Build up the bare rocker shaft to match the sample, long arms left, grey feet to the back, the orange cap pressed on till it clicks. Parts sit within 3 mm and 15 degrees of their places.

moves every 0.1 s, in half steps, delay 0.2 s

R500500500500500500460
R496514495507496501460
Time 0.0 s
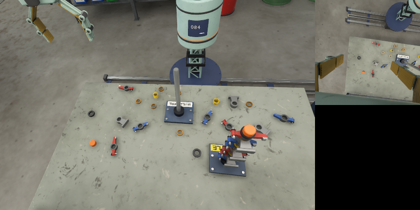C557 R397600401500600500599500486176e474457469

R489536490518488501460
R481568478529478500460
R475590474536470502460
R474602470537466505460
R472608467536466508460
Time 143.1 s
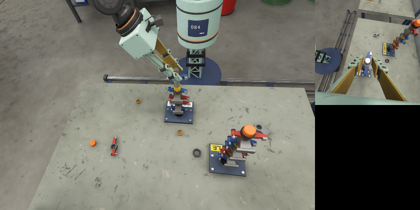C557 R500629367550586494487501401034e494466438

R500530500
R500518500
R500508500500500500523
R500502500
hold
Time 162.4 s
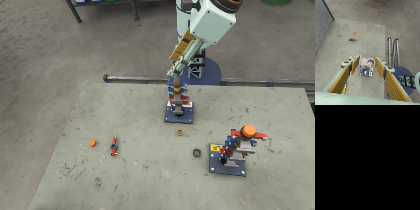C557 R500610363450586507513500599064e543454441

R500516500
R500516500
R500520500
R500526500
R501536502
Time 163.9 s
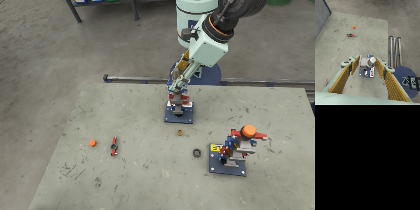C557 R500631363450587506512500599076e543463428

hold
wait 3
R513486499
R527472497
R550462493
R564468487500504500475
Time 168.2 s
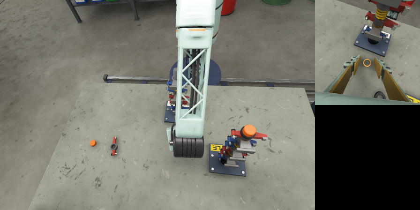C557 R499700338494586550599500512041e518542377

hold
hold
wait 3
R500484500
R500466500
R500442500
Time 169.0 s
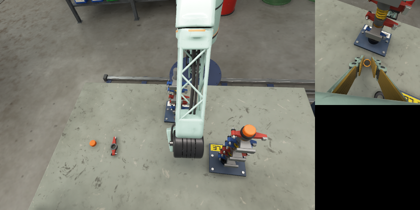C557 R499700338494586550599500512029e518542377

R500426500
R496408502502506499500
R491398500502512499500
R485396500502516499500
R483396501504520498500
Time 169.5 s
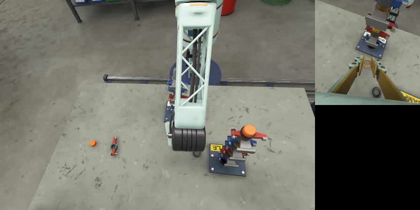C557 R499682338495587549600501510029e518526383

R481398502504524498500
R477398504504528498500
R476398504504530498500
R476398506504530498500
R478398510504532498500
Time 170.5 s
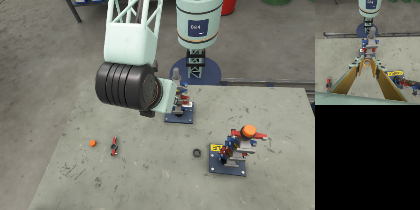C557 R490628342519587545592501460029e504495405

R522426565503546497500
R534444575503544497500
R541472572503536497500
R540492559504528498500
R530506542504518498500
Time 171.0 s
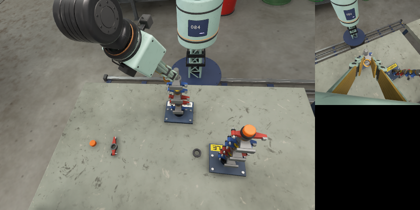C557 R496609360536587533568499426029e502473425

R519508529502510499500
R510504513502506499500
hold
R500500500
hold
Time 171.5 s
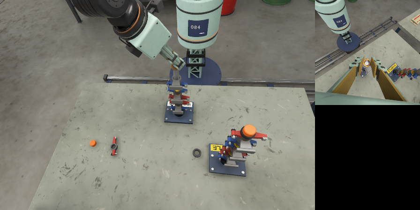C557 R500610366540587530560500420029e503469430

R498502501
R498506501
R501514502
R501518502
R501518502
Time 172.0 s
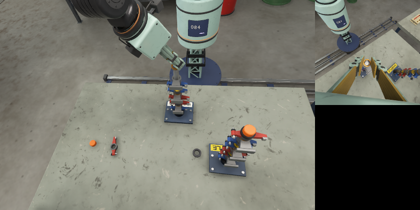C557 R500612367540587530560500420029e503469430

R501520502
R500524500
R500530500
R500532500
R500532500
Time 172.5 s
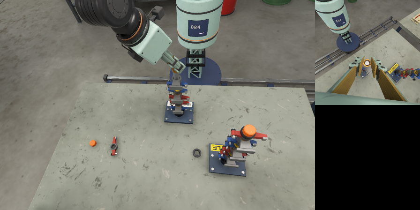C557 R500617367540587530560500420029e502472427

R500530500
R500528500
R500522500
R500514500
R500508500498500501529
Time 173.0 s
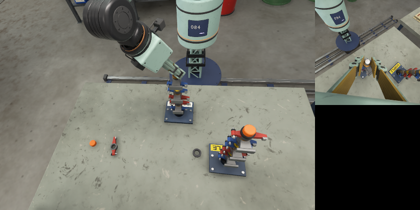C557 R500625367540586531560501420029e500475424

hold
hold
hold
hold
hold
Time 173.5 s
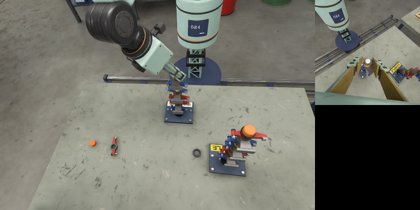C557 R500626367540587530560500420053e500475424

hold
hold
R490486493
R477472484
R461464471
R444466459498498501500
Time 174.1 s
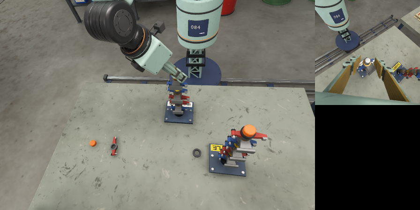C557 R497622365540587530560500420058e500475424

R426478448490494513500
R412494441480486524500
R409520444475478531500
R409546449474474529500
R414566455478472523500
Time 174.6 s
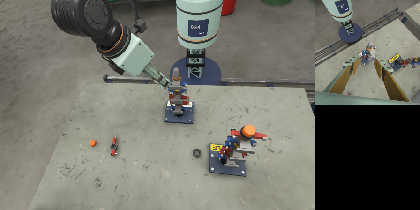C557 R479620352526594523567499426058e497476424

R417574462482470519500
R421582465488470512500
R426582467493468508500
R427586469494468507500
R430588470496470506500
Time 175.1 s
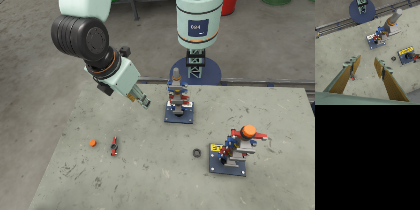C557 R459639342511598516584499446058e490488416

R429588473495470504500
R428590471497470503500
R430590472497470503500
R430592470497470503500
R429592473495468504500
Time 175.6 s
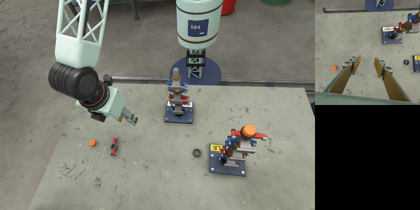C557 R439663334506598519597499474058e479510404

R429590473495468504500
R430590472495468504500
R432588471495470504500
R439580477495474504500
R450564481495478504500
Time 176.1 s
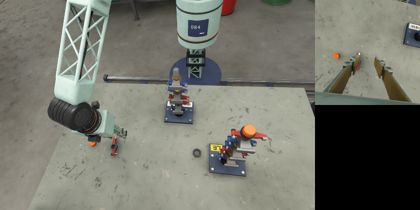C557 R421686327502598519600498501058e469535396

R465546485495484504500
R477532488495488504500
R489516494
hold
hold
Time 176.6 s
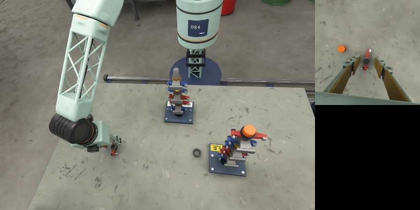C557 R414695324499598518599499512058e465547394

R500500500
R500504500
R499516498
R499530498
R499530498
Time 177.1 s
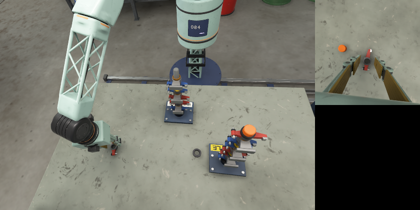C557 R414697324498599517599500512058e465547394

R498522501
hold
R500504500
hold
R500500500500500500460
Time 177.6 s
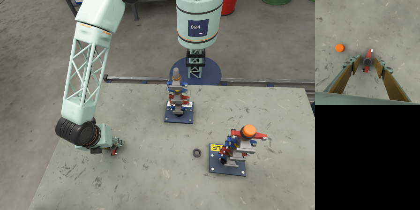C557 R414701324498598517599500512058e465551393

R500500500500500500460
R500500500500500500460
R500500500500500500460
R500500500500500500460
hold
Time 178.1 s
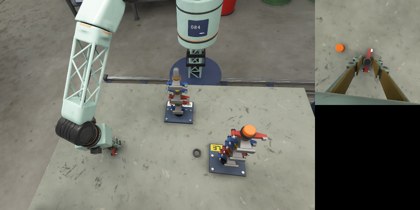C557 R414701324498599517599500512034e465551393

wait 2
R500484500
R500466500
R500440500
R503424501
R513404505502508499500
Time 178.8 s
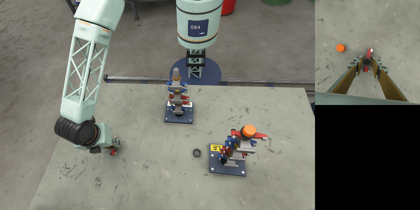C557 R414695324498599516599501512034e465546395

R525392513502516499500
R541390519502526499500
R553396525504532498500
R563404529503538497500
R569408531505542496500
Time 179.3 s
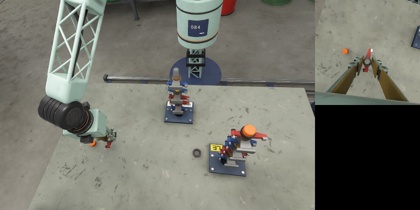C557 R420671327499599515600502498034e472522401

R572412533505546496500
R576414534505546496500
R579418535503548497500
R579416535503548497500
R579418535502548495500
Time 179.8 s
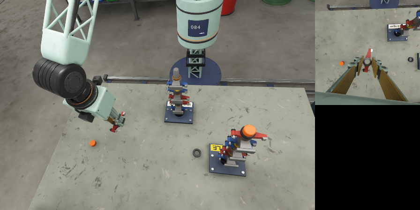C557 R439648335505599515592501460034e482498411

R580420537504548494500
R582420536504550494500
R584422535504550494500
R584422537503550497500
R583424538503550497500
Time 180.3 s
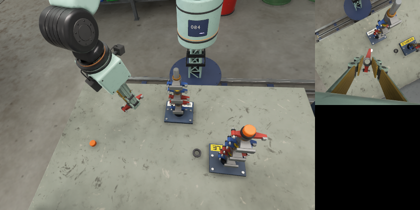C557 R460628344511599510566500425034e494476426

R586428540504552494500
R589436543504554494500
R594452548504556494500
R595468551502556495500
R583492548503548497500
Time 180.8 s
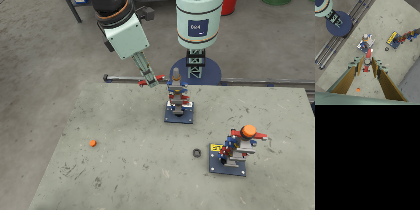C557 R482610355516599503524499403034e508458443

R567510542501538497500
R548518529501526497500
R532516518501516497500
R515508509504508498500
hold
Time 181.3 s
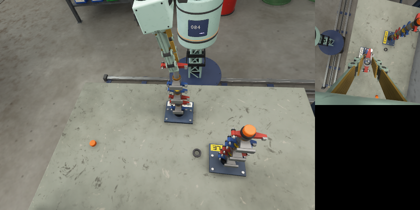C557 R501610366517599497487499401034e517450453

hold
hold
R501506502498498501500
R501512502
R500516500
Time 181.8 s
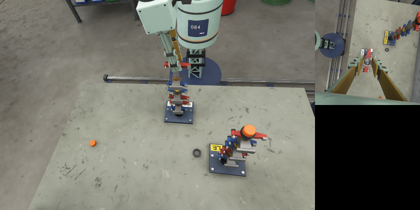C557 R501611366517598498486500401034e516450452

R497518499
R497520499
R500524500
R500530500500500500500
R500536500
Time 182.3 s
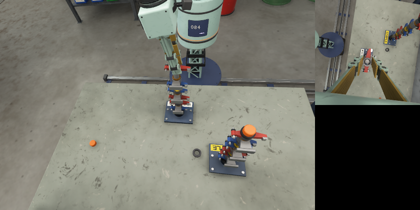C557 R501616367517598498487500401034e515452449

R500532500
R500524500
R500514500
R500508500500500500523
R500502500
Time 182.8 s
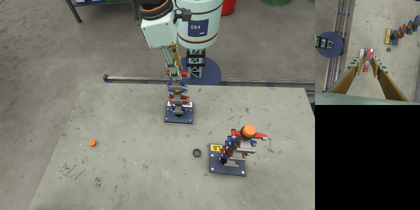C557 R501624367517598498487500401034e514455445

hold
hold
hold
hold
R490488502
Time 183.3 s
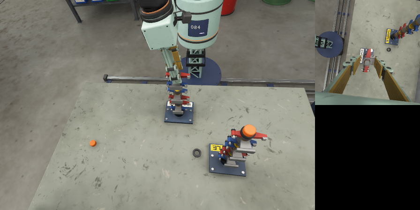C557 R501624367517598498487500401058e514455445

R476474504
R450462507
R432462504501500497500
R418466484500506480500
R417474456498512466500
R435502424495516460500
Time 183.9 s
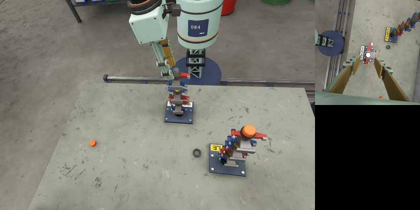C557 R490617367519598497487500401058e506455449

R470532404494516463500
R500558397495512474500
R518574404495510485500
R533580417495506494500
R541586425494504496500
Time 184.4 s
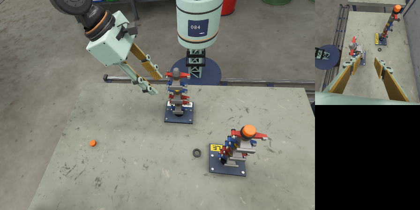C557 R481624344546589493476505403058e487475430

R544590432493500499500
R547594439494498501500
R550596445494498501500
R553598452494496501500
R553600457494496501500
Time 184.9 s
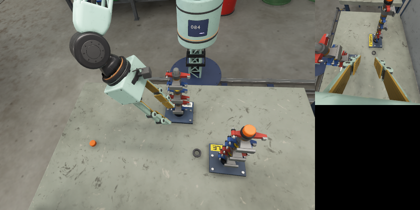C557 R490644329548588492477504403058e488493412

R554602460494496501500
R554604465496496500500
R555604467496496500500
R554606469496496500500
R553602472496496500500
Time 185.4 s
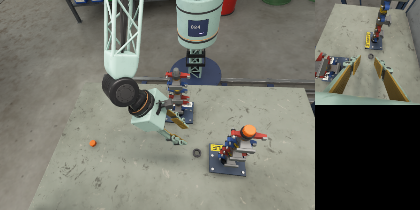C557 R505673318549587494483503401058e493512397

R546590475
R538576481496500500500
R529554487494500501500
R520536491
R512518497
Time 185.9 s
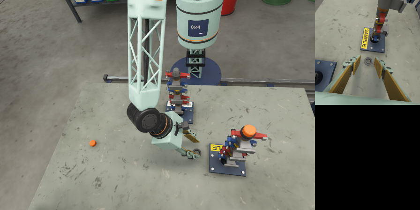C557 R516694312550587494486501401058e497529387

hold
hold
hold
R499510498
R499520498
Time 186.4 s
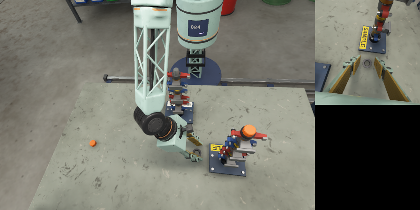C557 R517697312549587493486500401058e498530386

R500522500
R500514500
hold
hold
R500500500500500500460
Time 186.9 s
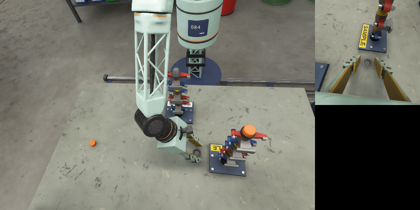C557 R517700311549587493486500401058e497533385

R500500500500500500460
R500500500500500500460
R500500500500500500460
R500500500500500500490
R500500500500500500490
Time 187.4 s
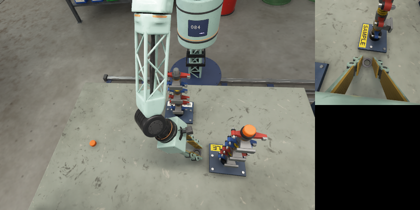C557 R517700311549587493486500401039e497533385

R500500500500500500490
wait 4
R500484500
R500466500
R500442500
R500424500
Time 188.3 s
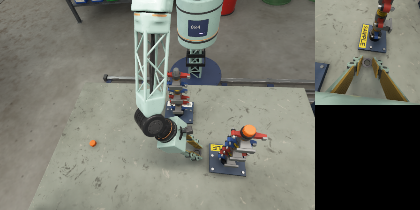C557 R517697311549587492486500401039e497530386

R497406508502496499500
R493392514502492499500
R488390523502486499500
R484390529504482498500
R481394537504480498500
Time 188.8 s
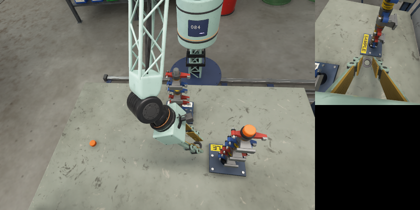C557 R515670315549587494491498400039e499512395

R479394540504478498500
R477398546504476498500
R476400550504476498500
R475402553504476498500
R474402555502474499500
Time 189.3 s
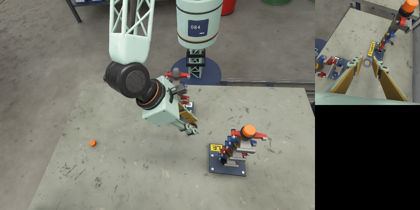C557 R510643326549587503509498400039e499494407

R473404558502474499500
R473406562503472501500
R473408567504470500500
R475414571504468500500
R477424580506466499500
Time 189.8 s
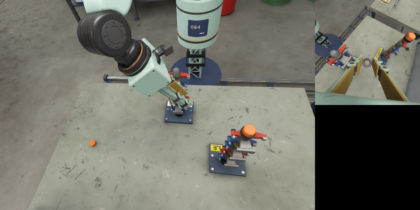C557 R503618342546588512532496405039e500478421

R481440590509464500500
R490468586509464500500
R499494575508470499500
R503510556508478499500
R504512538506486499500
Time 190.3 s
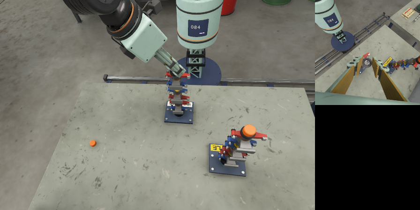C557 R499608361541588525555498416039e503468431

R504508518504492500500
hold
hold
hold
R500508500
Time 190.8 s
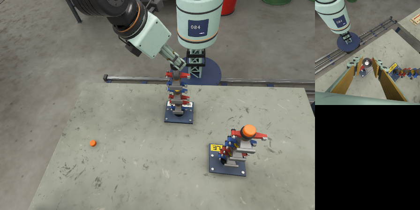C557 R500610366539587530560500420039e503468430

R500516500
R500520500
R501520502
R501522502
R500524500
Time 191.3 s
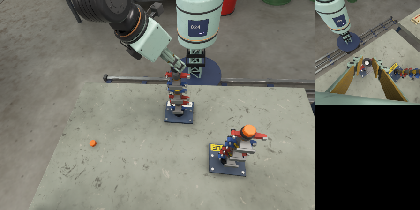C557 R500614367540587530560500420039e503470429

R499522498
R500520500
R500514500
R500508500500500500519
hold
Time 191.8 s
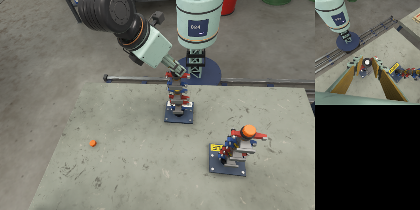C557 R500619367540587530560500420039e502472426

hold
hold
hold
hold
hold
